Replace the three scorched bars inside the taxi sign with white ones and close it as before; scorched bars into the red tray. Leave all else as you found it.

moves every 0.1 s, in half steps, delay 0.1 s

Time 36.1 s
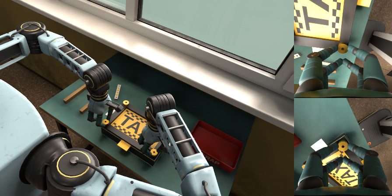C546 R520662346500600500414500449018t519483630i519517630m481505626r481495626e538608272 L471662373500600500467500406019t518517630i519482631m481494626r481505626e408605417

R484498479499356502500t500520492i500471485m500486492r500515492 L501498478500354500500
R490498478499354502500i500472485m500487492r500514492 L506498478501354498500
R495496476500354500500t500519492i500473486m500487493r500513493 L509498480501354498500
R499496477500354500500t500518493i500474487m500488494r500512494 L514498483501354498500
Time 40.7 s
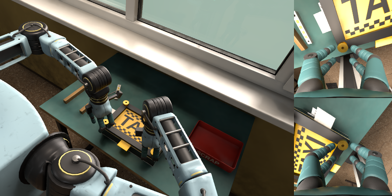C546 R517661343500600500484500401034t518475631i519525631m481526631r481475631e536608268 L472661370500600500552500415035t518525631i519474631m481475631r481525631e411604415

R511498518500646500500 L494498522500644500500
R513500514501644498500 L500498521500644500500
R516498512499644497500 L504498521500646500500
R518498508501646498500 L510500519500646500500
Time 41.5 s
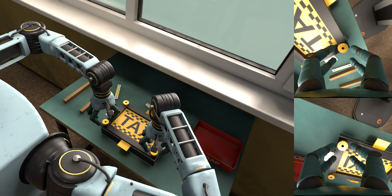C546 R523661346500600500406500535034t518475631i519525631m481526631r481475631e537609271 L474661376500600500406500466035t518525631i519474631m481475631r481525631e409604417

R513502485501638498500 L519502499500638500500
R507500488500596500500 L513502498501596498500
R501500494500548500500 L505500499501548498500
hold
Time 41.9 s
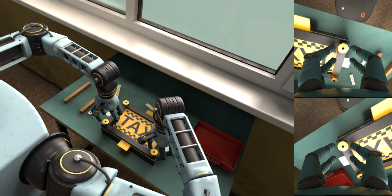C546 R526662344500600500454500589034t518475631i519525631m481526631r481475631e536609268 L477662376500600500407500537035t518525631i519474631m481475631r481525631e411605415

R498498499
R498498499 L497500498500500500500
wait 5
R497498501500498500500t500505500i500496500m500495500r500504500 L498500499500498500500t500496500i500504500m500504500r500496500
R497498501500496500500 L498500499500496500500
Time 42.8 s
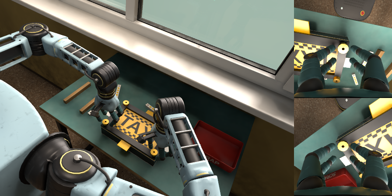C546 R526662344500600500456500590034t518475631i519525631m481526631r481475631e536608268 L477662376500600500408500540035t518525631i519474631m481475631r481525631e411605415

R497498501500490500500t500505500i500496500m500495500r500504500 L496500500500490500500t500496500i500504500m500504500r500496500
R495498501500478500500t500505500i500496500m500495500r500504500 L493498501500478500500t500496500i500504500m500504500r500496500
R489498507500440500500i500496500m500495500r500504500e506496510 L487498502500438500500t500496500i500504500m500504500r500496500
R486498513500398500500t500499500i500496500r500504500 L481498501500398500500t500499500i500504500m500504500r500496500
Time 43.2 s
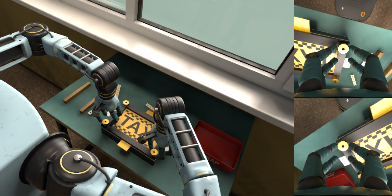C546 R526662344500600500451500587024t518481631i519521631m481520631r481479631e536609268 L477662376500600500406500534025t518521631i519479631m481479631r481521631e411605415

R480498514500368500500t500507497i500489496m500490496r500510496 L478498499500368500500t500494498i500509497m500509497r500491497
R478500510500358500500t500522490i500470485m500471484r500529485 L475500495500358500500t500479490i500531484m500530484r500470484
R475498507500354500500t500533481i500457470m500460470r500540471 L477500492500356500500t501468481i500545467m500543467r500457467
R474498501500354500500t500531483i500459472m500470477r500531478 L477498487500354500500t501468480i500546464m500536470
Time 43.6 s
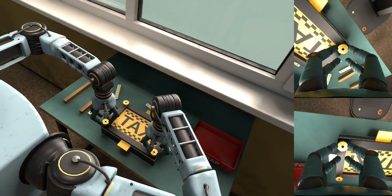C546 R523662346500600500407500536019t519482630i519517630m481507627r481492627e537609271 L474662376500600500406500466019t518518630i519482630m481492627r481508627e409605416

R474498497500354500500t500529485i500460474m500474482r500526482 L482498483500354500500t500469483i500545467m500531476r500470476
R474496492500354500500t500527486i500462476m500476484r500524484 L486498480500354500500t500471484i500544469m500529478r500471478
R476496486500354500500t500526488i500463478m500478486r500523486 L491498476500354500500t499472485i500543470m500528479r500472479
R480496482500354500500t499525488i500465479m500479486r500521486 L495496476500354500500t500473486i500542471m500527480r500472480
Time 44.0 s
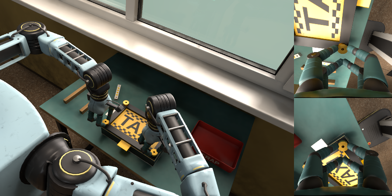C546 R520662346500600500414500450018t519483630i519517630m481504626r481494626e538609272 L471662373500600500467500406018t519516629i519482630m481495625r481505625e408605417

R484498479500356500500t499524489i500466480m500480487r500520487 L499496477500354500500i500541472r500473480
R488498477500356500500t499523490i500468482m500481488r500519489 L504498477500356500500t500474487i500541473m500526481r500474481
R493496475500354500500t500522490i500468483m500482489r500518489 L509498480501356498500i500540474m500525482r500475482
R498496476499354502500t500521491i500469484m500483490r500517490 L513498482501354498500t500475488i500539475m500525483r500475483
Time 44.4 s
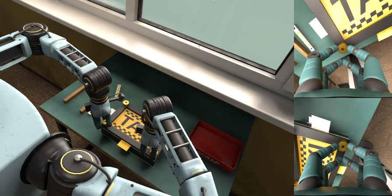C546 R517662343500600500484500401018t518483630i519517630m481504626r481494626e537609269 L472662370499600500552501415018t519516629i519482630m481495626r481505626e411605415

R504496477499354502500i500470484m500484490 L515496486499354497500
R509498480500354500500t500520492i500470485m500484491r500516491 L518496489499354497500m500524483r500476483
R513498482500354500500t500519492i500471485m500485491r500515491 L519496495498354499500t500476489i500538477m500524484r500477484
R515498486500354500500i500472486m500486492r500514492 L521498500500354500500i501537478m500523485r500477485
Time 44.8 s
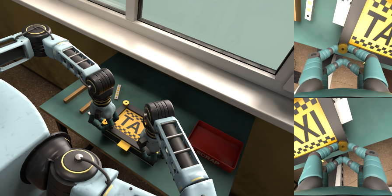C546 R518662339500600500567500426018t519483630i519518631m481505626r481494626e535607264 L475662368500600500599500486018t519517629i519482630m481495626r481505626e414605413

R518498492500354500500t500518493m500487493r500513493 L518498505500354500500m500522485r500478485
R521498496500354500500t500517493i500473487 L517498510501354498500t499477489i501535479m500522486r500479486
R520498502500354500500m500488493r500512493 L513498514501354498500t499477490i501535480m500521487r500479487
R519498506500354500500t500516494i500474488m500488494r500511494 L509498517501354498500t500478490i501534480m500520487r500480487
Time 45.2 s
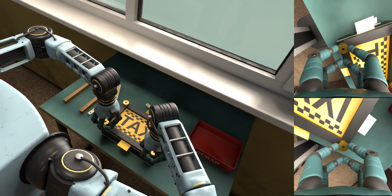C546 R522662337500600500600500505018t519483630i519518631m481505626r481494626e534606262 L478662369500600500573500568018t519517630i519483630m481495626r481505626e416605412

R516498512500354500500m500489494 L505498519498356499500i501534480e498496503
R514498515500354500500i500475488 L502498522498356499500i501533482m500520488r500481488e493490505
R510498519500354500500r500510495e508506514 L495498520500354500500e489494507
R505498519500362500500t500515494i501476489m500490495e512504523 L492498518500362500500
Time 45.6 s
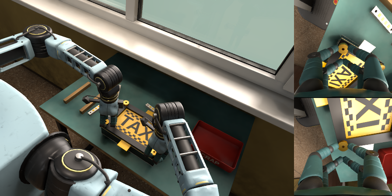C546 R525662339500600500559500580019t519483630i519518631m481505626r481494626e534607263 L480662372500600500494500600018t519517630i519483630m481495626r481505626e415604413

R503498515500404500500e510502519 L493498512500402500500t499479491i501533482m500519488
R501498507500450500500m500491495r500509495e506500513 Li501532482
R499498502t500515495i501477490 Li501532483m500518489r500482489
Ri501477490 Li501531483
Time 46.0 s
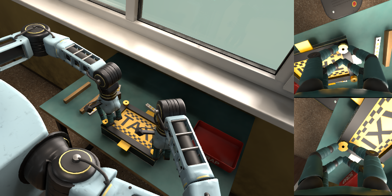C546 R526662342500600500500500600019t519483630i519518631m481505627r481494627e536607266 L479662375500600500436500576018t518518630i519483630m481495626r481505626e413604414

Li501531483
Lt501480491i501531483
R498496499t499513495i501480491m500494497r500506497 L498496499
R498482499501502498500t499512496i501481492m500495498r500505498 L498482499501502498500
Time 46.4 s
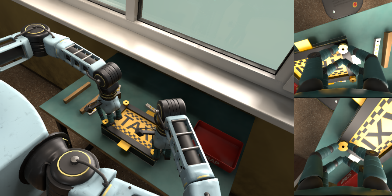C546 R526662342500600500498500600019t519483631i519518631m481505626r481494627e536607266 L479662375500600500435500576018t518518630i519483630m481495626r481505626e413605414

R499466497501508498500t500511496i501482493m500496498r500504498 L496466500501510498500
R501466489500530500500i501482493 L491466500500540500500
R506476478500558500500i501483493m500496498r500504498 L484476500500574500500t499480492i501531483
R511488469500590500500i501483493 L478488499500604500500i501531483
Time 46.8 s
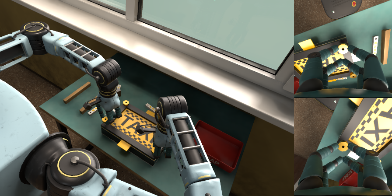C546 R527658341500600500504500600019t519483631i519518631m481505627r481493627e535606265 L479658375500600500441500581018t519517630i519483630m481495626r481505626e413603414

R516496461498612499500i501483493 L474494497500622500500i501531483
R516500456498626499500i501483493 L473498499500632500500i501531483m500517490r500483490
R517504454498628499500i501483493 L471500498500634500500i502530484
R517512459500622500500 L473500499500634500500t501481492i501530484m500516490r500484490
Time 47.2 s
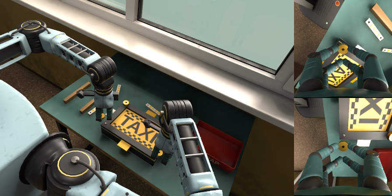C546 R529657335500600500561500579019t519483631i519519631m481506627r481493627e532604259 L475656375500600500505500600018t518518630i519483630m481495626r481505626e410602416

R515528462500608500500 L471500498500634500500i501530484
R508556474501572498500 L473500499502634501500i501529485m500516491r500484491
R503580486499536497500 L473500499502634501500i501529485
R499586495 L473500499502634501500i502530485
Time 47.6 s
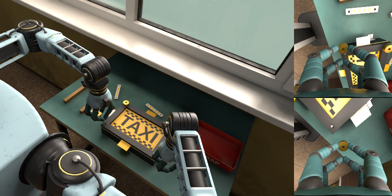C546 R532661329500600500597500525019t519483631i519519631m481506627r481493627e528602253 L470657374500600500577500564018t519518630i519483630m481495626r481505626e407603418

R498580499500502500500 L473500499499636502500i502529485
R496558500i501482493 L470500499499636502500t499481493i502529485
R497538501 L471500498500636500500t499482493i502529485m500515491r500485491
R496518500 L471502498500634500500i502529485
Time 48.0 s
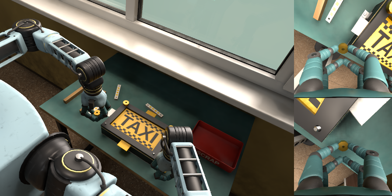C546 R533676328500600499598500520019t519483631i519519631m481506627r481493627e529604254 L466657374500600500599500487019t519517630i519483630m481495626r481505626e404604419

L471504498500634500500t500482493i502528486m500514492
Ri501482493 L473512499500632500500i502528486r500486492
L475524500500624500500t500483493i502528486
R498500499i501482493 L482552499499590502500i502527486
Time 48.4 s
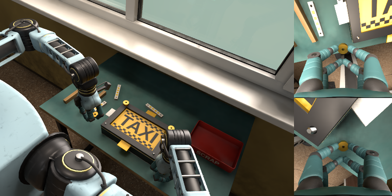C546 R533678328500600500598500520019t519483631i519519631m481506627r481493627e530604254 L461658374500600500559500419019t518518630i519483630m481495626r481505626e401605421

Ri501482493 L488578500500550500500i502527486
Ri501482493 L494588499500520500500i502527486
Ri501482493 L496582500i502528486
Ri501481493r500505498 L497562498i502528486
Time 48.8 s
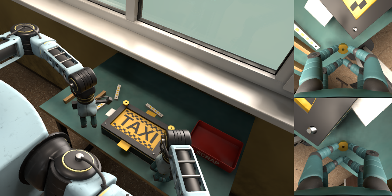C546 R533678328500600500598500520019t519483631i519519631m481506627r481493627e530604254 L459669374500600500522500402019t518518630i519483630m481495626r481505626e399610421

Ri501481493 L497540498i502528486
Ri501481493 L498520499i502528486
Ri502482493 Li502528486
Ri502482493 Li502528486
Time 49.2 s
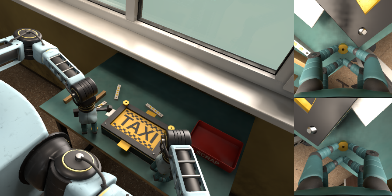C546 R533678328500600500598500520019t519483631i519518631m481506627r481493627e529604254 L459678374500600500521500402019t518518630i519483630m481495626r481505626e400614420

Ri502482493r500504498 Li502528486
Ri502482493 Li502528486
Rt500508498i501486495m500497499r500503499 Lt501487495i501521490m500510494r500490494
Rt500503499i500495498m500499499r500501499 Lt500496498i500508497m500504498r500496498
Rt500499500i500501500m500501500r500499500 Lt500501500i500499500m500499500r500501500
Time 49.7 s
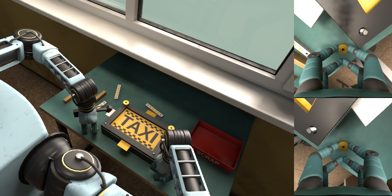C546 R533678328500600500598500520020t519482631i519519631m481506627r481493627e530604254 L459678374500600500521500402019t518518630i519482630m481494627r481506626e400614420

Rt500497500i500503500m500503500r500497500 Lt500503500i500497500m500497500r500503500
Rt500495500i500505500m500505500r500495500 Lt500505500i500495500m500495500r500505500
Rt500489500i500511500m500516503r500485503 Lt500510501i500490501m500485503r500515503
Rt500492500i500507500m500517503r500485503 Lt500508501i500492501m500483504r500517504
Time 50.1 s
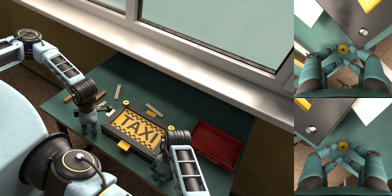C546 R533678328500600500598500520028t519478631i519523631m481510627r481489627e530604254 L459678374500600500521500402028t518522630i519478630m481490627r481510627e400614420

Rt500496500i500503500m500514503r500487503 Lt500504500i500495500m500486503r500514503
Rm500509502r500492502 Lt501500500m500491502r500509502
Rr500495501 Lr500505501
R498494499 L497494501
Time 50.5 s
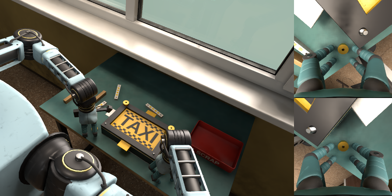C546 R533678328500600500598500520040t519472631i519528631m481526631r481474631e530604254 L459678374500600500521500402040t518528631i519472631m481474631r481526631e400614420

R498470499 L497472501m500498500r500502500
R497440501m500501500 L498444499
R497408501 L498414499
R497392501500506500500 L500396500500504500500
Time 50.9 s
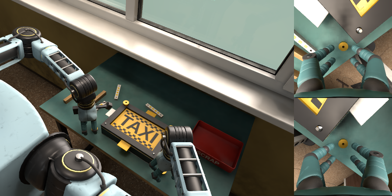C546 R533672328500600500598500520040t519472631i519528631m481527631r481472631e529603254 L459672374500600500521500402040t519528631i519472631m481472631r481528631e399612421

R501404507500530500500 L506404506500514500500
R504428518500560500500 L518424517500530500500
R507460532500592500500 L539456536499560502500
R510480540500614500500 L561480555499588502500
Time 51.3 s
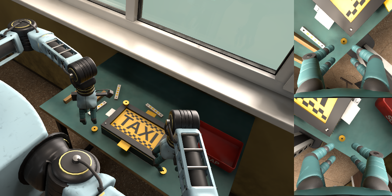C546 R533657330500600500600500498039t519472631i519528631m481528631r481472631e529602253 L461657376500600500510500400040t519528631i519472631m481472631r481528631e400605421

R509494542500626500500 L574494568500610500500
R509498542498630499500 L580498573499620497500
R509498542498630499500 L583500577499626497500
R509498542501630498500e521512544 L583500577501626498500
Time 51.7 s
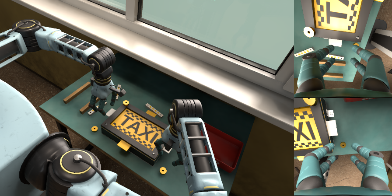C546 R535655338500600500571500430039t519472631i519528631m481528631r481472631e533605260 L475655387499600499447499415040t519528631i519472631m481472631r481528631e404604419

R509500542501630498500e520508541 L582500574502622497500
R509500542501630498500e518504540 L576502569502614497500
R509498542501632498500 L558510556502592497500
R509498542501632498500 L542520540502566497500
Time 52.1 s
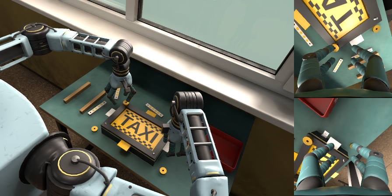C546 R537656345499600500500500400039t519472631i519528631m481528631r481472631e536607268 L489656400499600499404499471040t519528631i519472631m481472631r481528631e412604414

R509498542501630498500 L522528522502536497500
R509498542501630498500 L508532509501516498500
R509498542501630498500 L499528502
R509498542501632498500 L497520501
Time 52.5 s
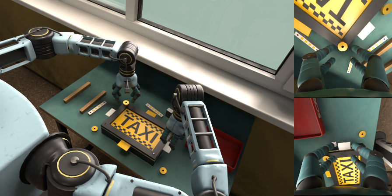C546 R539655353500600500428500430039t519472631i519528631m481528631r481472631e539608276 L493661404500600499400499494040t519528631i519472631m481472631r481528631e417606411

R509500542500632500500 L498512499
R509500542500630500500
R510500543501630498500e505504544
R510498543501630498500e504500546
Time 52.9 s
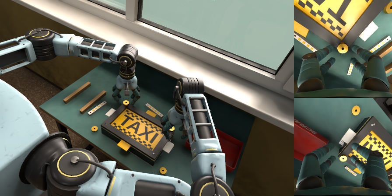C546 R541656360499600500400499503039t519472631i519528631m481528631r481472631e540610283 L493663404500600500400500494040t519528631i519472631m481472631r481528631e417607411

R509498542501630498500e503500548
R507500541501628498500e501504547
R507506536501618498500e500506537
R506514531501600498500
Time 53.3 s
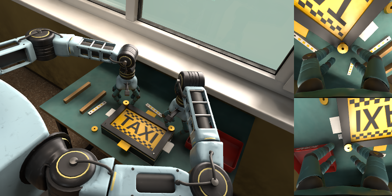C546 R543656368500600500431500573039t519472631i519528631m481528631r481472631e540610291 L493663404500600500400500494040t519528631i519472631m481472631r481528631e417607411

R503526520501564498500
R501530510
R499528502
R498520499500502500500
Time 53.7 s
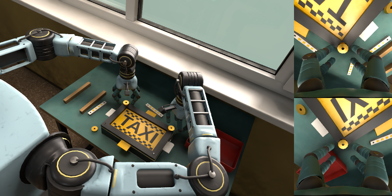C546 R544660371500600500462500593039t519472631i519528631m481528631r481472631e540612295 L493663404500600500400500494040t519528631i519472631m481472631r481528631e417607411

R497512498
hold
hold
R498498499
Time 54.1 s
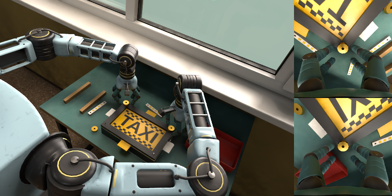C546 R544663371500600500463500593039t519472631i519528631m481528631r481472631e540613295 L493663404500600500400500494040t519528631i519472631m481472631r481528631e417607411

hold
hold
hold
L497498501
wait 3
R498498499500498500500t500512500i500489500m500489500r500511500 L497498501501498498500t500489500i500511500m500512500r500488500
R497498501501494498500t500510498i500485497m500485497r500515497 L497498501501496498500
R497498501501490498500t500503500i500497500m500496500r500503500 L496498500501490498500t500498500i500502500m500502500r500498500
R496498502500478500500t500503500i500501500m500496500r500503500 L494498499500478500500t500490497i500516495m500516495r500484495
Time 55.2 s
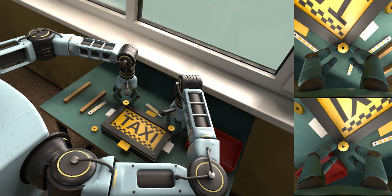C546 R544663371500600500461500592024t519480631i519521631m481520631r481480631e540613295 L493663405500600500400500493025t519520631i519479631m481479631r481521631e416607411

R492498507500440500500t500515495i500478492m500480492r500520492 L489498496500438500500t500476489i500534482m500534481r500466481
R486498513500400500500t500529485i500458474m500460474r500540474 L483498493500398500500t500465478i500548463m500547463r500453463
R480498514500370500500t500535477i500450459m500456461r500544461 L479498488500370500500t500466478m500534470r500466470
R477498512500360500500t500531481i500455466m500469474r500531474 L479498484500358500500t500470482i500543469m500529477r500471477
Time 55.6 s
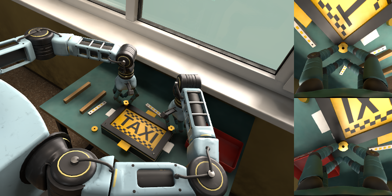C546 R543663372500600500435500576019t519483630i519518630m481505626r481495626e540613296 L492663404500600500408500462018t519517630i519483630m481495625r481505625e415607412

R475496507500358500500t499528484i500458471m500473479r500527480 L483498481500354500500t500472485i500541472m500527481r500474481
R473496503500358500500t499526486i500460474m500475482r500525482 L489498480500354500500t500473486i500539474m500525482r500475482
R473496499500358500500t499524487i500462476m500477484r500523484 L494498478498354499500t500474487i500539475m500524483r500476483
R473496494499358502500t500524488i500463477m500478485r500522485e501492498 L497498477499354497500t500475487i500537476m500523484r500477484
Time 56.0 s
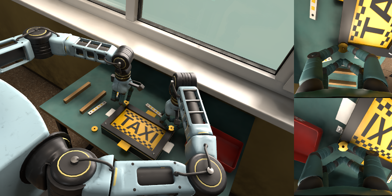C546 R540663374501600500400501501018t518483629i519518630m481505625r481495625e540613297 L489663401500600501469500405018t519517630i519483630m481495626r481505625e413607414

R475496488500358500500t500523488i500464478 L503498479501354498500t500476488i500537477m500523485r500478485
R479496484500356500500r500522486 L507498479500356500500i500536478m500522485r500478486
R481496480500356500500t500523489m500479486r500521486 L513498482500356500500
R487496479498358499500t500524488m500478485r500522485 L515498486498354499500
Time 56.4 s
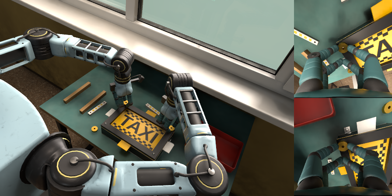C546 R537663372500600501435501424018t518483630i519517630m481505626r481495625e540612296 L490663397500600501554501416018t519517630i519483630m481495626r481505626e414608413

R491496476498358499500 L518498489501354498500
R496496475500358500500 L519498495501354498500t500477489i500535479m500521486r500479486
R502496476500358500500 L521498500501356498500
R506496478500358500500 L520498505501356498500
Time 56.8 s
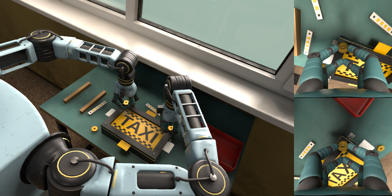C546 R535663369500600500516500401018t518483630i519517630m481505626r481495626e540612292 L493663395500600500599500488018t519517630i519483630m481495626r481505626e418608410

R511496481500358500500e500492484 L517496510501356498500i500535480m500520487r500480487
R514496483498358499500e501488487 L515496513501354498500
R517496487498358499500 L511498518501354498500i500534480
R518496492500356500500 L507498520501356498500t500478490
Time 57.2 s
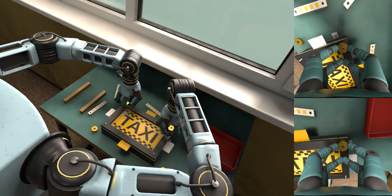C546 R538663366500600500586500448018t518483630i519517630m481505626r481495626e540610289 L497663396500600500572500569018t519517630i519482630m481495626r481505626e421608408

R520496497500356500500 L503496523501356498500
R520496502500358500500 L499496522501356498500
R518496508500358500500 L492498523500354500500
R516496512500358500500 L488498521500356500500
